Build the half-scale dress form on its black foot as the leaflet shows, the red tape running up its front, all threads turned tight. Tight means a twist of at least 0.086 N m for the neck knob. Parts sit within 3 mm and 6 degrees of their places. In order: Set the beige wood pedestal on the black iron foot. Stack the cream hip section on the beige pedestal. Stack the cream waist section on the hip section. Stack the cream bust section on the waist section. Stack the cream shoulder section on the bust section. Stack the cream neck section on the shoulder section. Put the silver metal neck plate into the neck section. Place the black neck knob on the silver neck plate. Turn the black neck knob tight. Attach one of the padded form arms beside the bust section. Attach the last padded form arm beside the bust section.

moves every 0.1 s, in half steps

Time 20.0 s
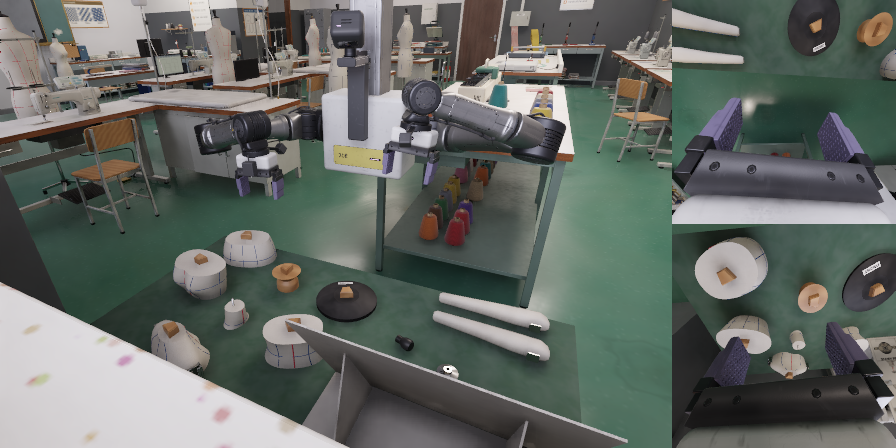C527 R449600486502600495594496465094e401576551 L542580462489599495416494554094e622564476

hold
R491502511498506500500e490490514 L490506501
R480504529496514503500e474484534 L472518502498500500460
R459508554493530505500e456482563 L444536506494498501460
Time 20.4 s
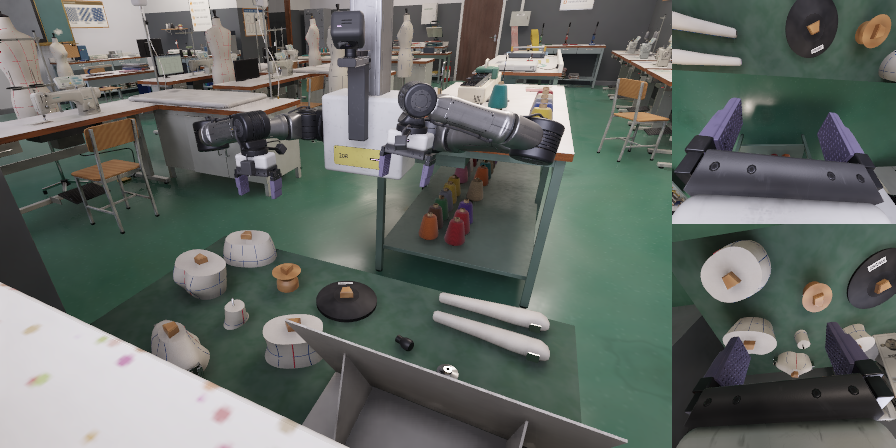C527 R448600488501600494592496461094e399575554 L540582462489599494416494554094e621565475

R442512575489546506500 L418550509490496501460
R432514590484558504500 L402560509484496504500
R432514594482564504500 L394564508481496507462
R432516592482564502500 L392566509481496509500
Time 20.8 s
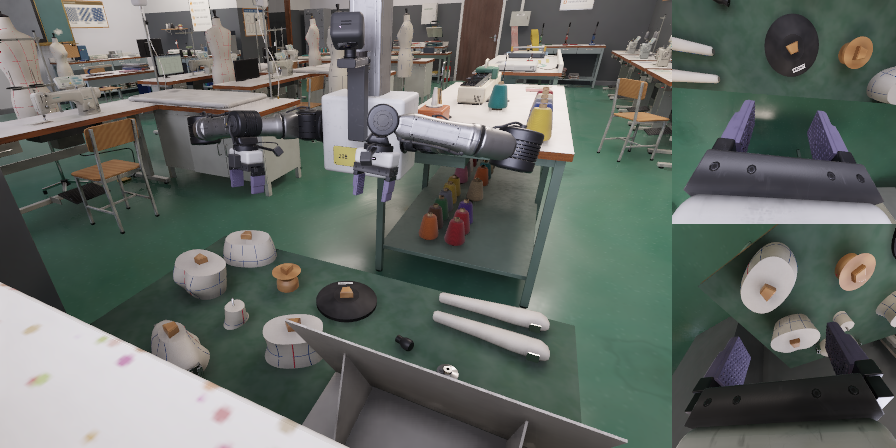C527 R433603507492598483567493426094e388575574 L518595464486598482415497552062e607567469

R432516592482560500500 L390566509486496512500e416516475
R440512581484550500500 L390566511492496513500e412520480
R456508563488536500500 L392566511497496510500
R475506536494520499500 L392568511503496504500
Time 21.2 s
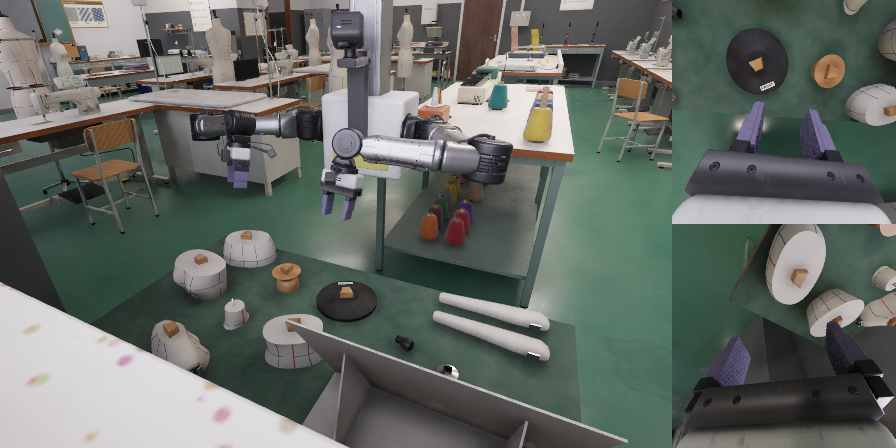C527 R423605521486596476542484411094e381578596 L499607466481595477414494550046e588572465

R490502514 L394568510504494497500
L394568510501494494500
L396568510499494492500
L404570509497496492500
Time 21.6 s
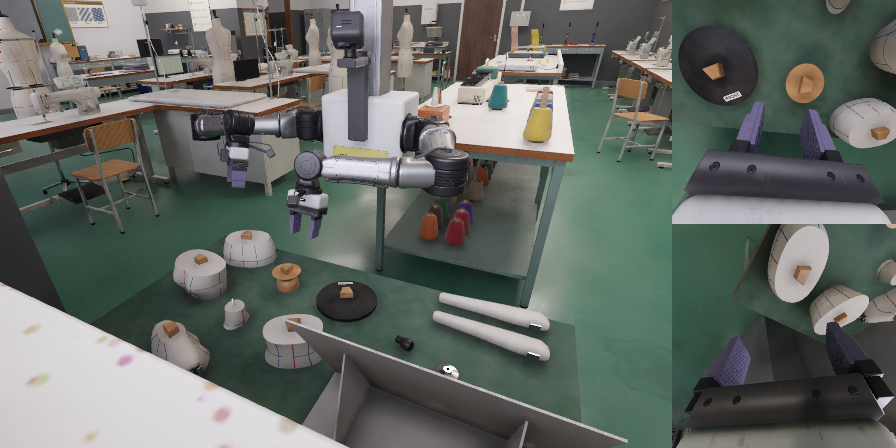C527 R422606523486596476539483410094e381578598 L475623468486596478411498546046e565579464

L420570507495496495500
R500500500 L444564502
L467554496
L487538494
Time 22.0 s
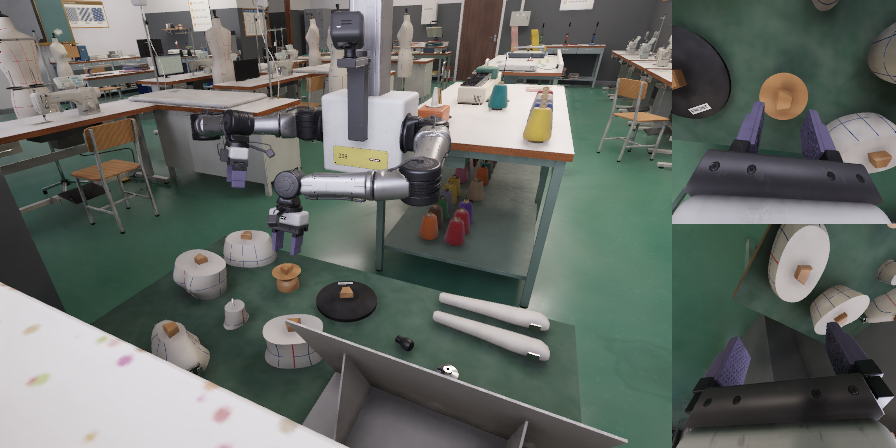C527 R422606523486596476539483410094e381578598 L464635469488596476411500545046e551585468

L497518496
hold
hold
L500502498
L498512498498498500500
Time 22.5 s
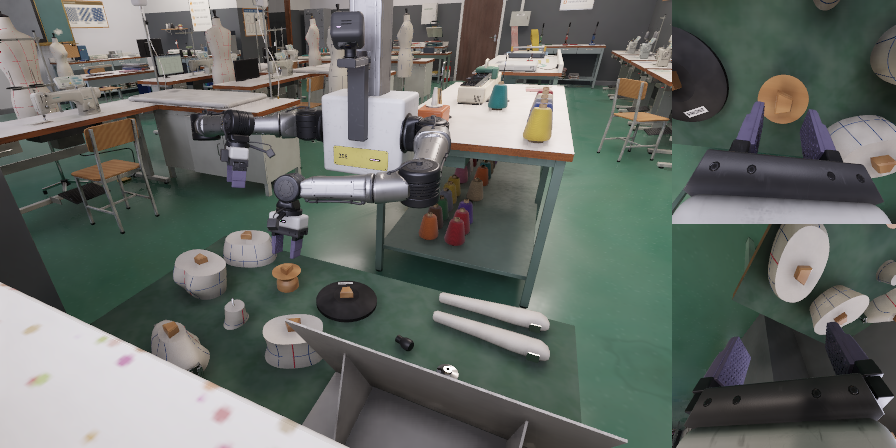C527 R422606523486596476540483410094e381578598 L464636469488596476411500545046e551587468

L498524498
L495536497
L495544495
L497542494
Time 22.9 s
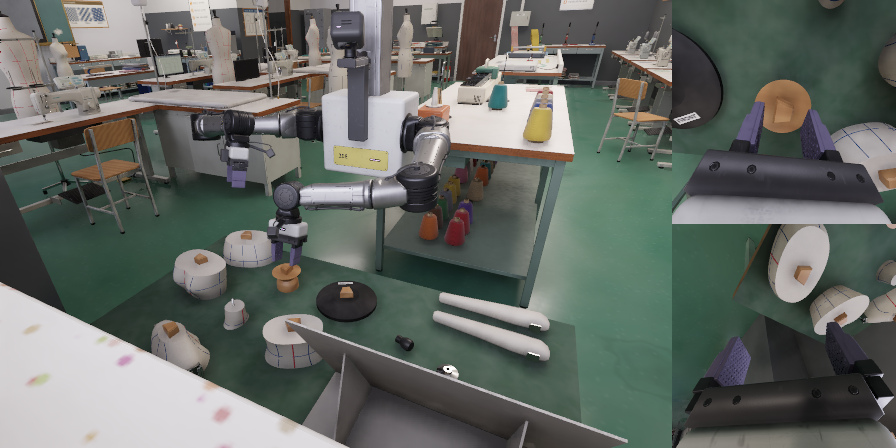C527 R422606523486596476539483410094e381578598 L463643468488596475410500544046e550590468

L499532496
L500516498
hold
hold
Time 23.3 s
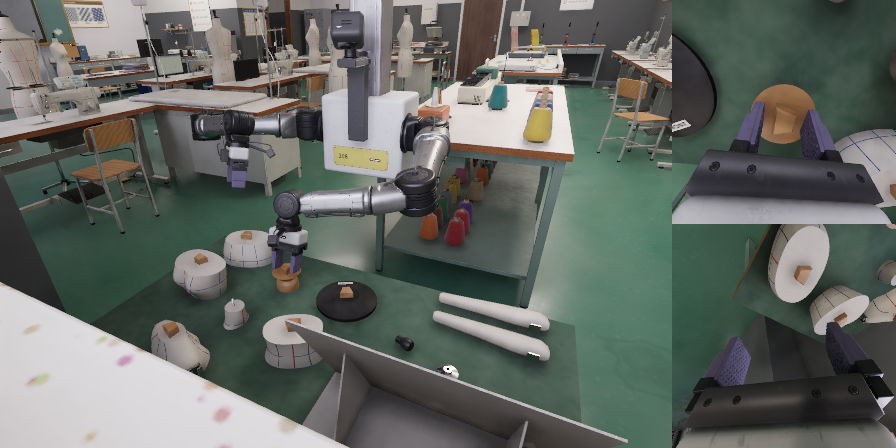C527 R422606523486596476540483410094e381578598 L463647467488596475410500544046e549593469

L500500500500500500460
L500500500500500500460
L500500500500500500460
hold
L500500500
L500500500500500500462
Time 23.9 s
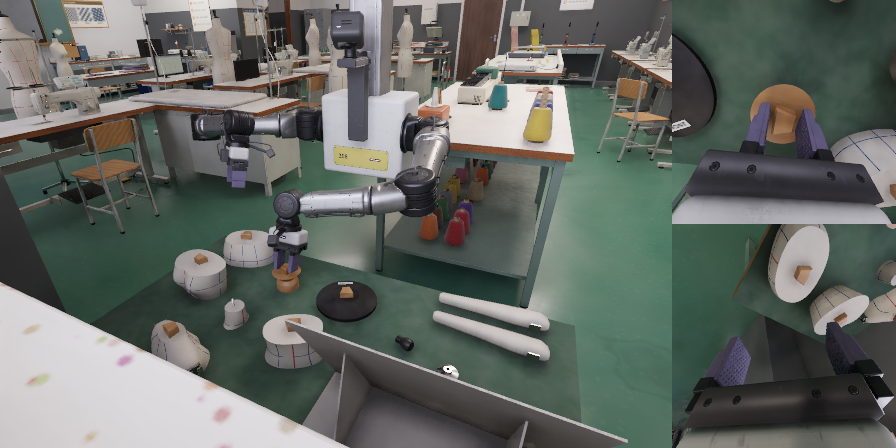C527 R422606523486596476540483410094e381578598 L463647467488596475410500544029e549593469

hold
hold
hold
hold
L502482502
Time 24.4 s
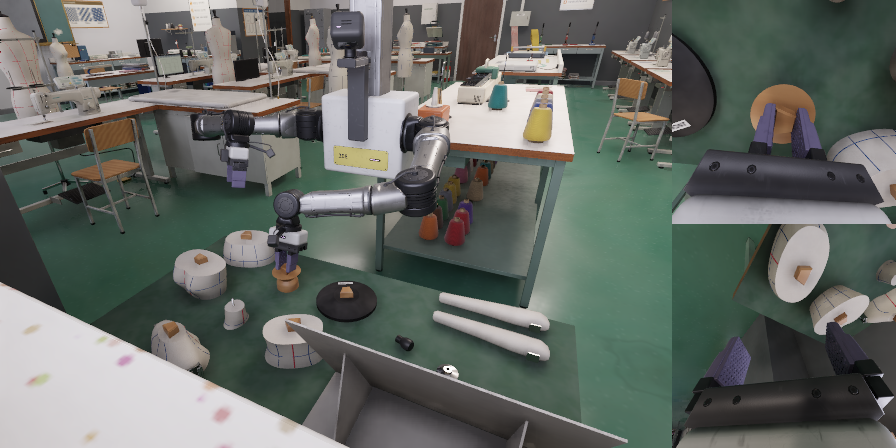C527 R422606523486596476540483410094e381578598 L463647467488596475410500544023e549593469

L506464501500502500500
L518452496500512500500
L535454487500526500500e544468486
L553456477500542500500e570464480
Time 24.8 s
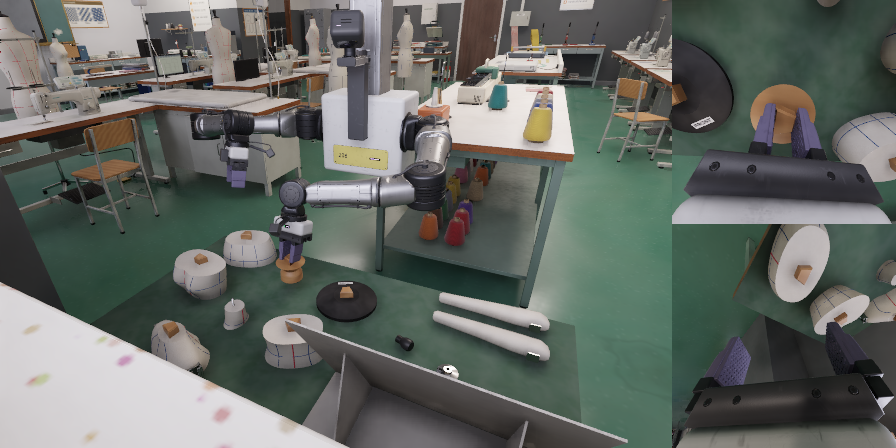C527 R422605523486596476540483410094e381577598 L468638466485596477416500555023e554588467

L568462466500556500500
L582472463500568500500
L587472460500576500500
L589484458500578500500
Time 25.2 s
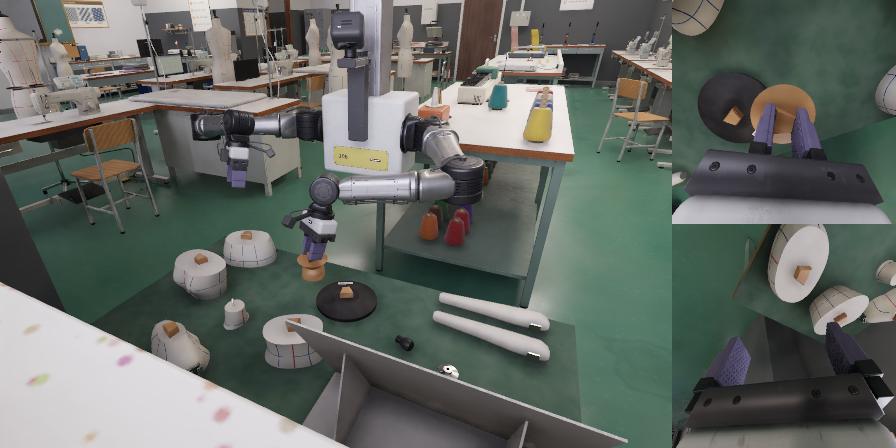C527 R422606523486596476540483410094e381578598 L485632458475596486452500588023e575584464

L589490456500576500500
L585498458500566500500
L578506463500556500500
L555514474500536500500
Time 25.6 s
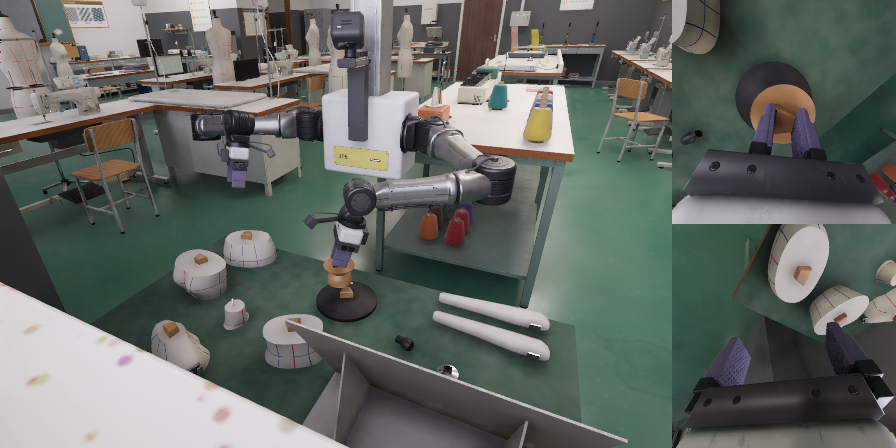C527 R422606523486596476540483410094e381578598 L501632450471596498494500600023e593585465

L532520483500516498500
L513516492
R498500500
hold
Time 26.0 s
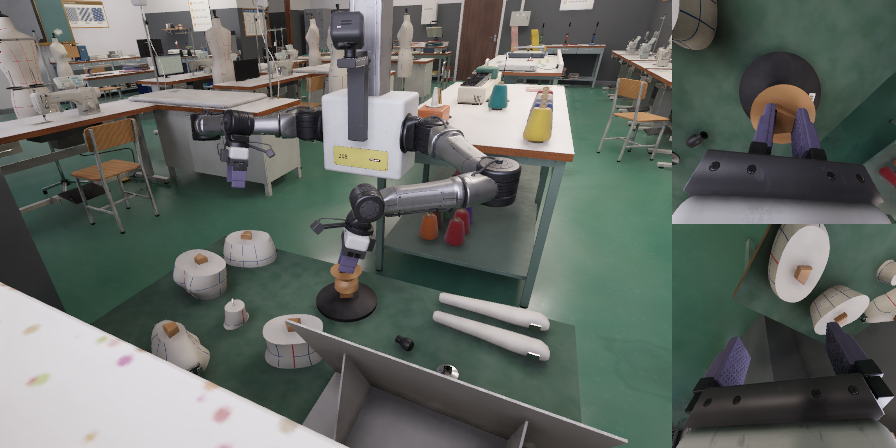C527 R422606523486596476540483410094e381578598 L504635449472596499498500600023e597586466

hold
L500502500
L500506500500502502500
L500510500
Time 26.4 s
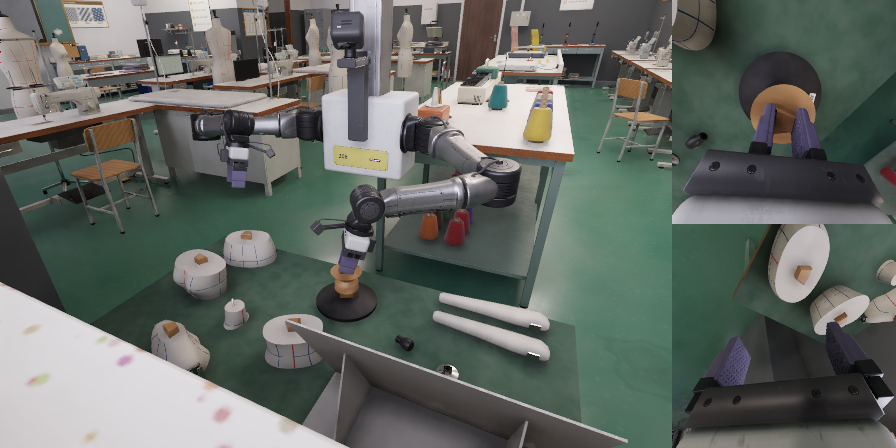C527 R422606523486596476540483410094e381578598 L504636449472596500498500600023e597586466

L500512498
L500512498
L500512500
L500512500
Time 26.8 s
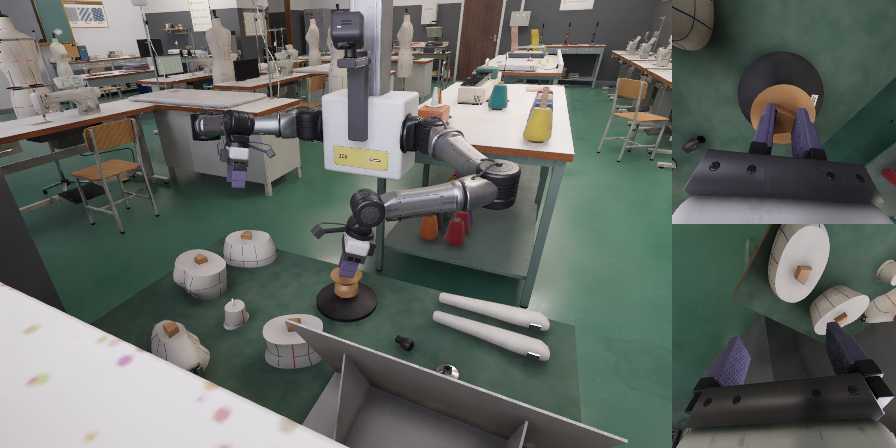C527 R422606523486596476540483410094e381578598 L504638449471596500498500600023e597588466

L500512500
L500512500
L500510500
L500510500
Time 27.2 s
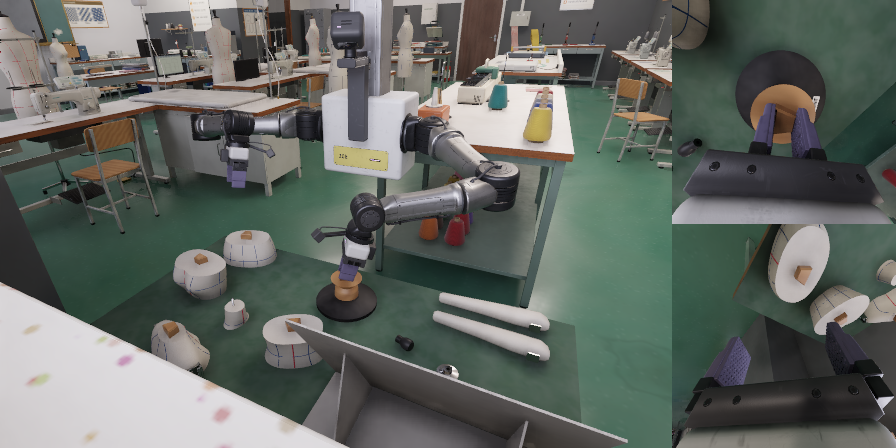C527 R422606523486596476540483410094e381578598 L504641449471596500498500600023e597589466

L500508500
hold
hold
L500502500500500500520
hold
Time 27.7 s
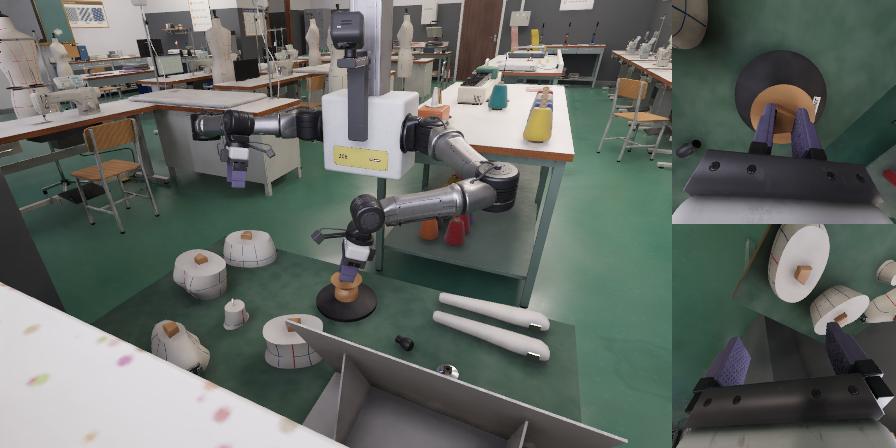C527 R422606523486596476540483410094e381578598 L504641449472596500498500600023e597589466

hold
hold
hold
hold
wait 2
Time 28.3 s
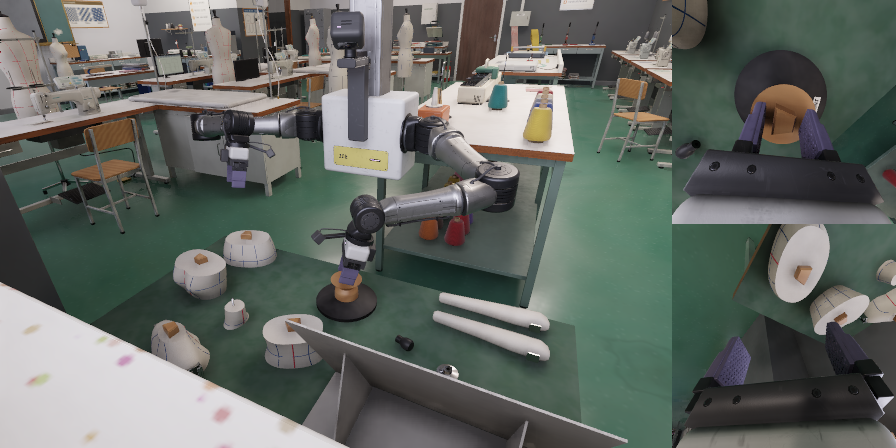C527 R422606523486596476540483410094e381578598 L504642449471596500498500600043e597590466

R505512489501490504500 L500478500e498480498
R511526476501476506460 L502456502e506470499
R519544461503458510500 L518444500498496498500e516470502
R524556452506444513500 L543448502497492496500e535478507
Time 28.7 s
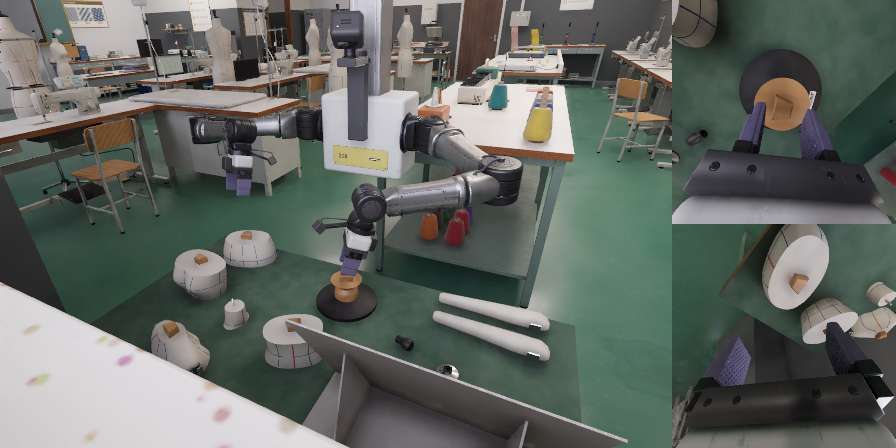C527 R424612518486596475558487420094e381580594 L506633449472596498497501600043e598585466

R525560450506436515500 L575446506497486492500e563468516
R524564454506434515500 L604450508497478490500
R519560461504442514500 L622454509494472489500
R514558468502452512500 L629458511492468489500
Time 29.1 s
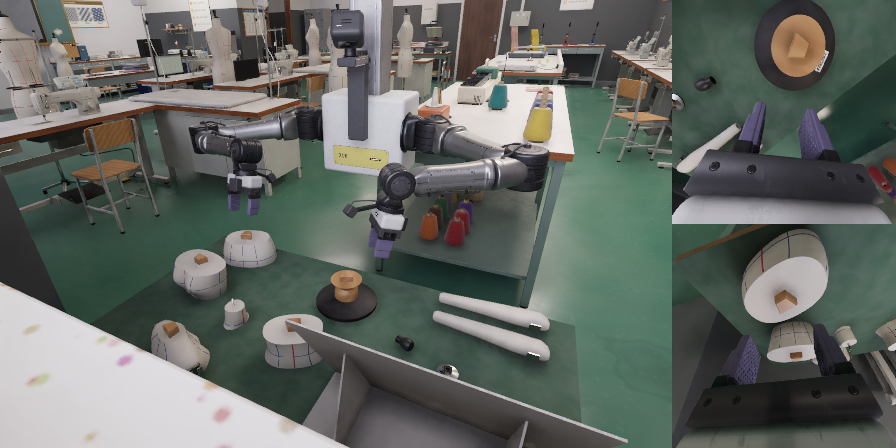C527 R429624508488595473588497452063e383585586 L528623450479597491481505598043e614579471

R507548479501470508500 L629460511490466487500
R502538488501486504500 L627458511490464487500
R499522494500494500500 L629458511488464487500
R500508498500498500500 L629458511488466489500
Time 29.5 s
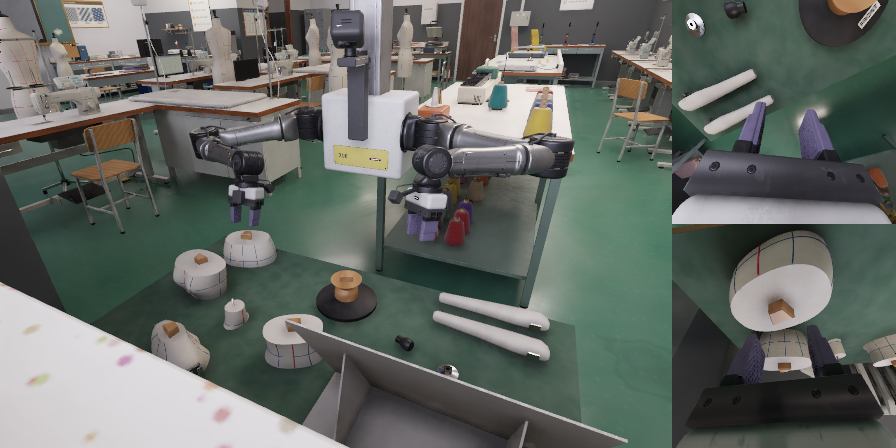C527 R429631506489595472592500462054e384588583 L554615453491597479458515590043e634576482

L629458511489470491500
L620460510491472493500
R500500500 L596468507493478495500
L567478505495486495500
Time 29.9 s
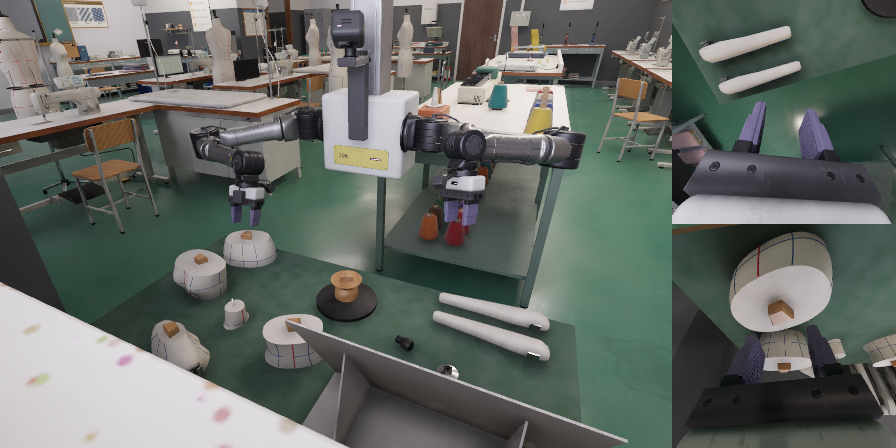C527 R429631506488595472592500461054e384588583 L576607455499596472444522580043e650577497

L534490501497494496500
L512496500
hold
hold
R500512498500502500500
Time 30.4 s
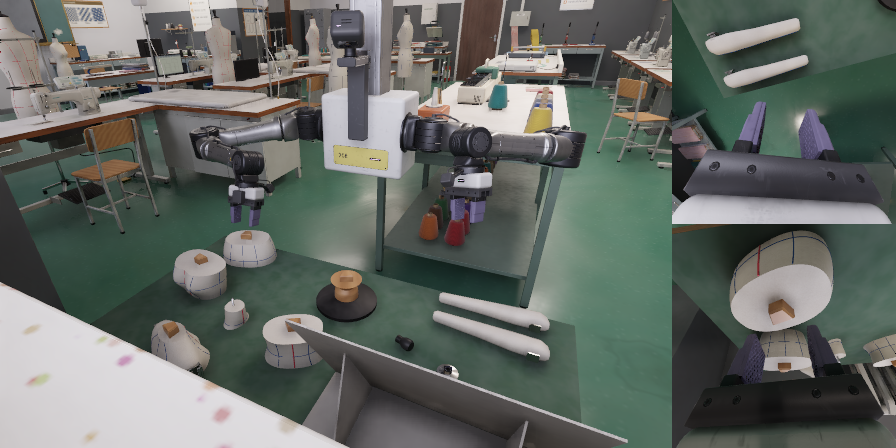C527 R429631506488595472592500461054e384588583 L578606455500596472443523579043e652577500

R500524498
R499538496500502500500
R499544494500502500500
R497542494
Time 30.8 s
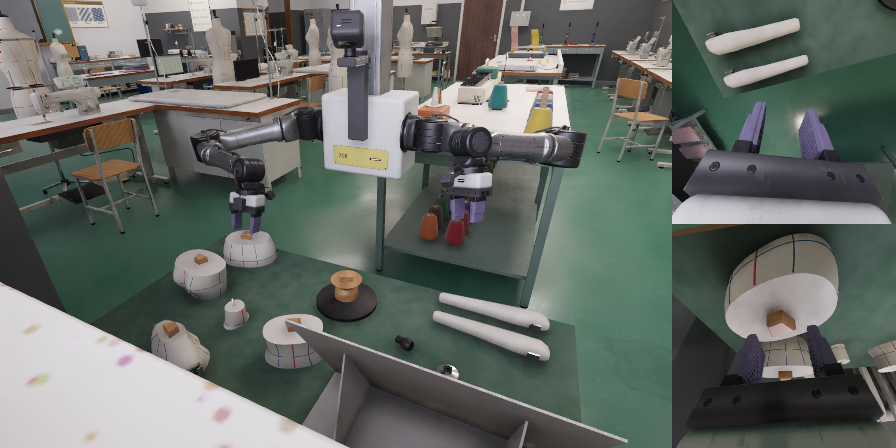C527 R429638505488595472592500460054e385592583 L578606455500596472443523579043e652577500

R497532494
R498518498
hold
hold
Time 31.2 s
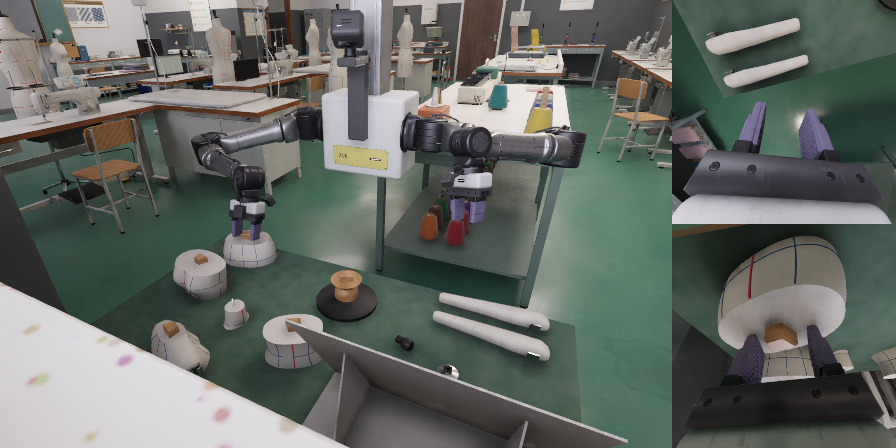C527 R429642505488595472592500460054e385594582 L578606455500596472443523579043e652577500

R500500500500500500460
R500500500500500500460
R500500500500500500460
hold
R500500500500500500460
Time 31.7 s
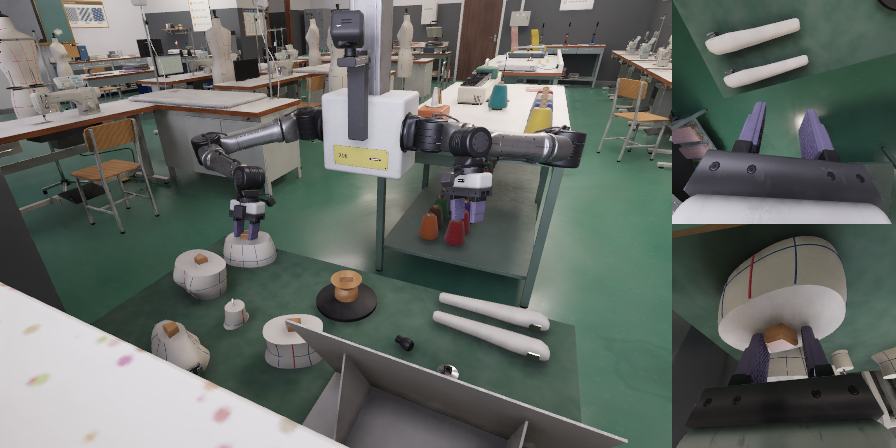C527 R429642505488595472592500460037e385594582 L578606455500596472443523579043e652577500

R500500500500500500460
R500500500500500500467
hold
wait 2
R502482502
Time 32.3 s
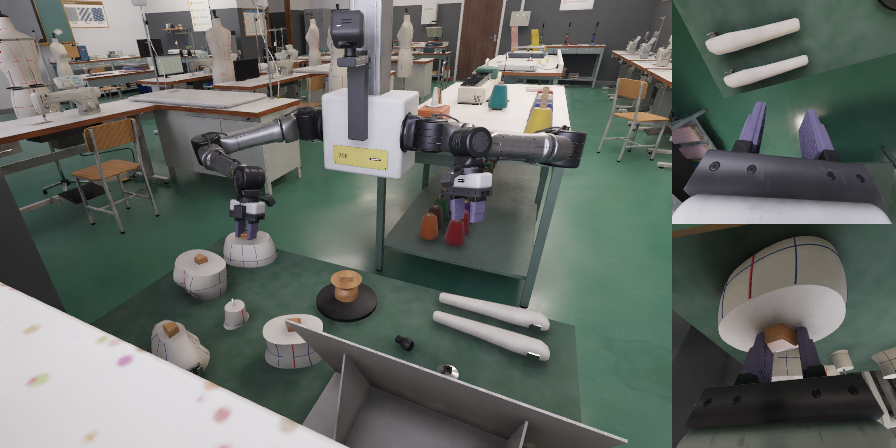C527 R429642505488595472592500460032e385594582 L578606455500596472443523579043e652577500

R508462499
R522440487e505470475
R543430472500498500500e515466449
R566426451500496500500e528462422
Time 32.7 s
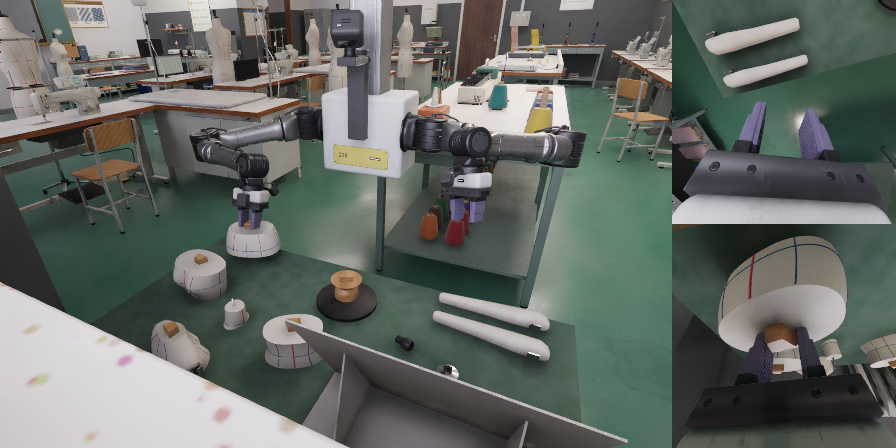C527 R435630501488595472592500461032e386589578 L578606455500596472443523579043e652577500

R582428436500494500500 Le500500502
R589430429500494500500
R591430427500494500500
R591438427500494500500
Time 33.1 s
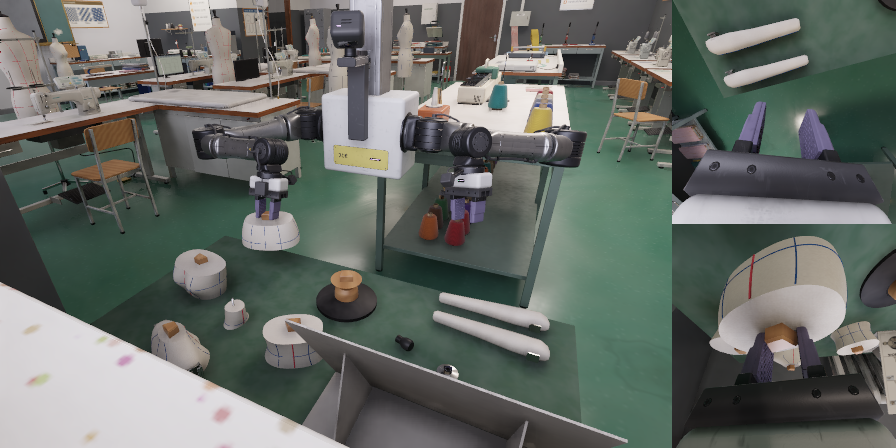C527 R450618489489596473593500464032e396581557 L578606455500596472443524579043e652576500

R593442427498492500500
R596454422498492500500
R600470420498492500500
R602488417500494500500
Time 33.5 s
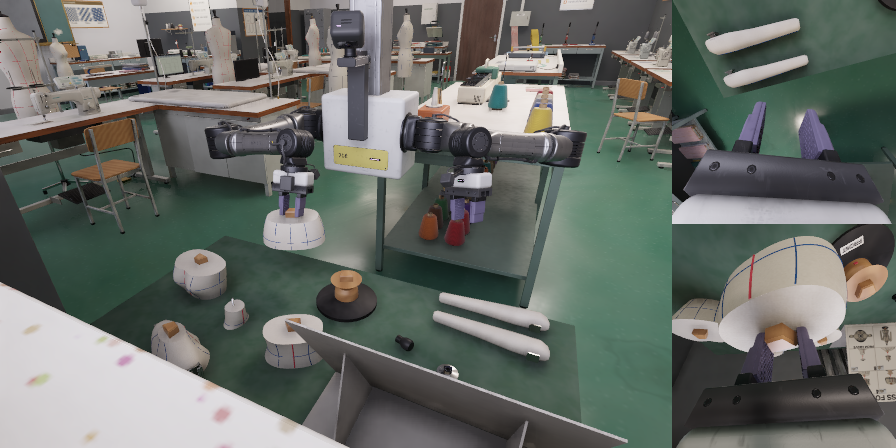C527 R473608471490595471595500469032e413576539 L578606455501596472443524579043e652577500

R602502419500494500500
R604514419498494500500
R602518419498494498500
R595524424498494500500
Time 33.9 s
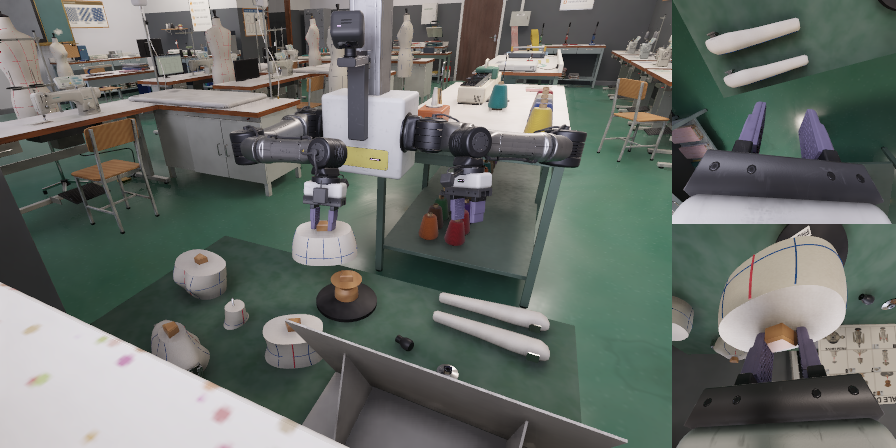C527 R494611454492596471596500473032e436576525 L578606455501596472443524579043e652577500

R582526432498496500500
R558528452 L500500500
R532526471
R510516486500498500500
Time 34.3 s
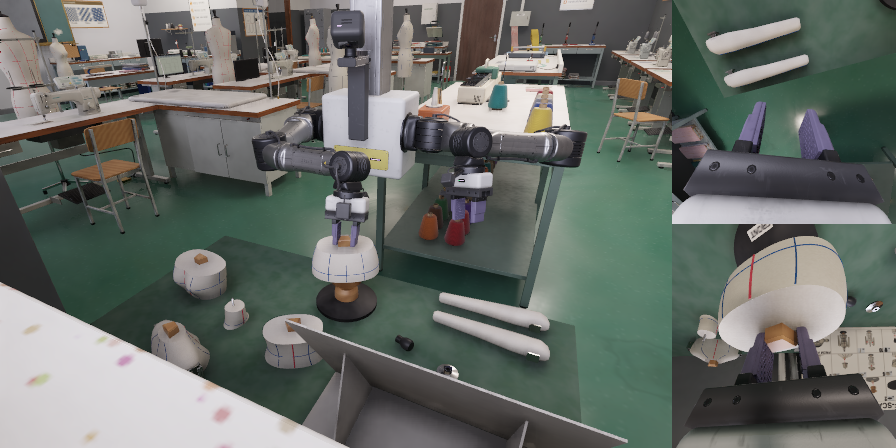C527 R505617446492595471597500475032e452579519 L579606455500596472443524579043e652577500

R501506496
hold
hold
hold
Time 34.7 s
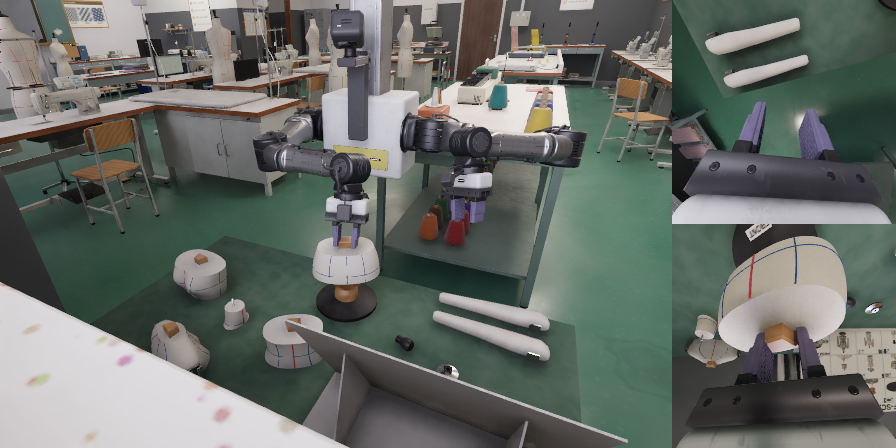C527 R505617445492595471597500475032e453579519 L578606455500596472443523579043e652577500

R500504498e498496502
R500510498e498498502
R500512498498500500500
R500510498
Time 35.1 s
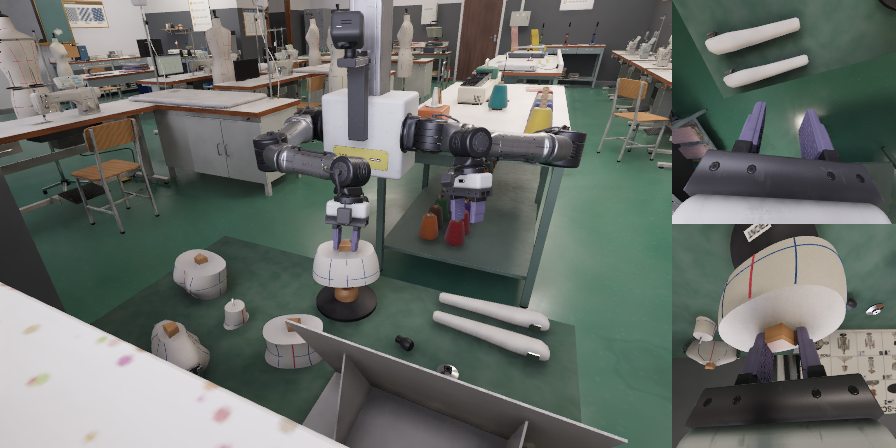C527 R505619445492595470597500475032e453579519 L579606455500596472443523579043e652577500

R500508500
R500510500
R500512500
R500512500
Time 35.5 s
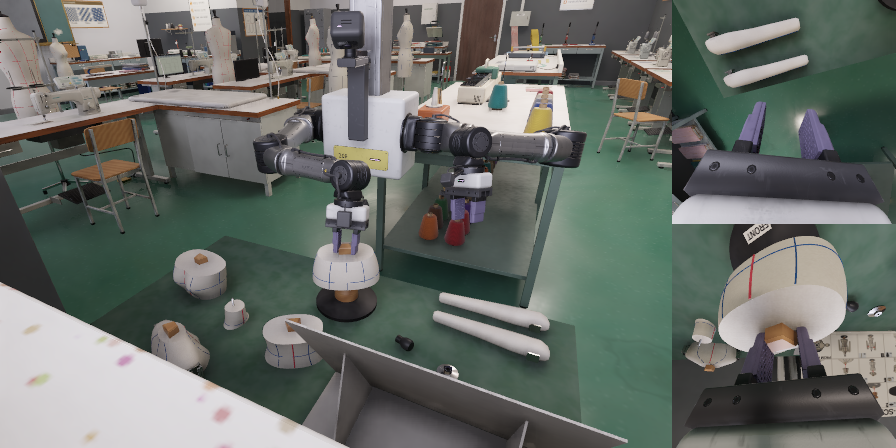C527 R505621445492595470597500475032e453581519 L578606455500596472443523579043e652577500

R500510498
R500510498
R500510500
R500508500
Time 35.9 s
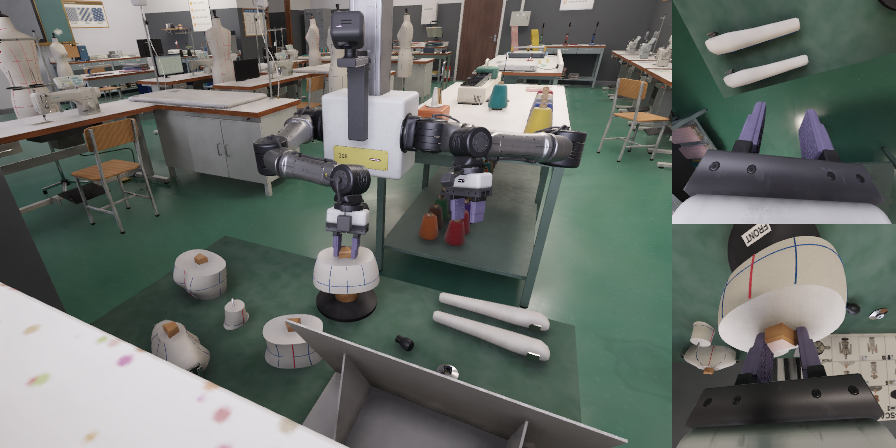C527 R505624445492595470597500475032e453582519 L578606455500596472443523579043e652577500

hold
hold
R500502500500500500520
hold
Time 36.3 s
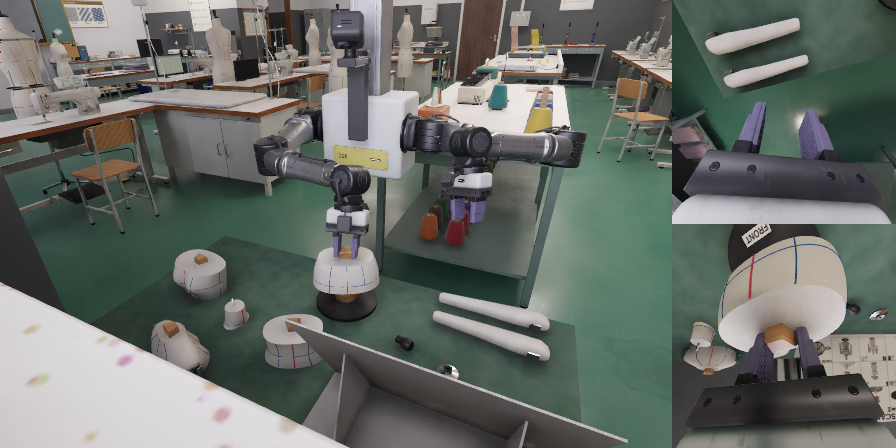C527 R505624445492595471597500475033e453582519 L578606455500596472443523579043e652577500

hold
hold
hold
hold
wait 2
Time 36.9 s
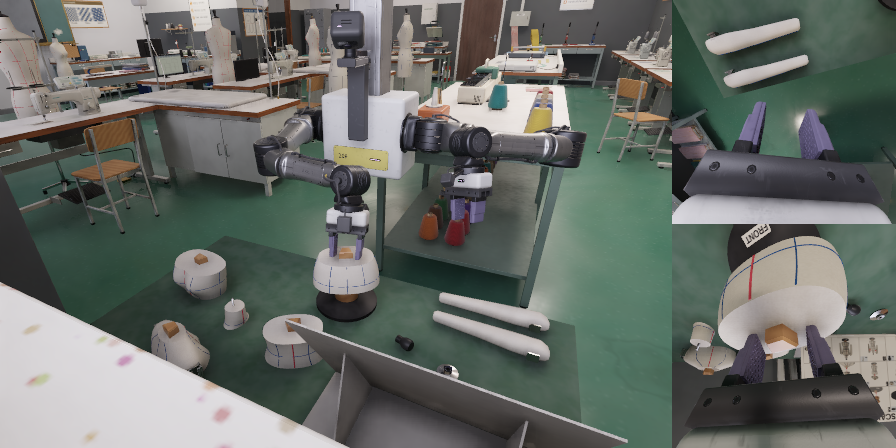C527 R505624445493595471597500475052e453583519 L578606455500596472443523579043e652577500

R500480500
R500460500
R500446498
R500450498
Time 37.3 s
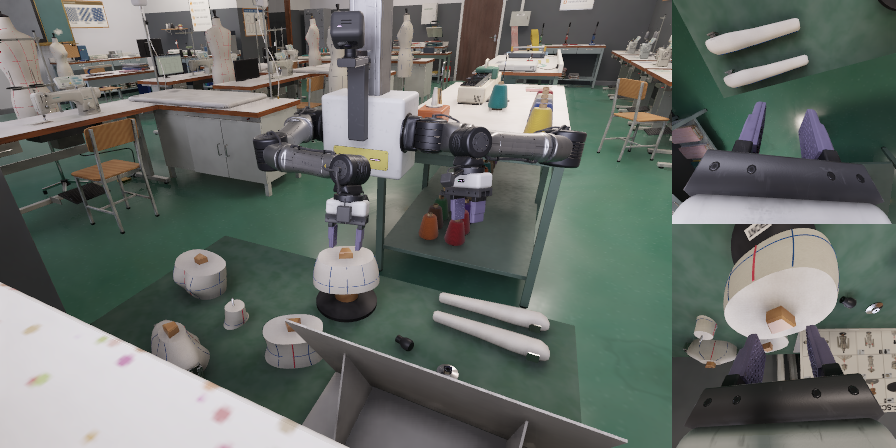C527 R505616445493595470597500475052e453579519 L578606455500596472443523579043e652577500

R500468500
hold
hold
hold
hold
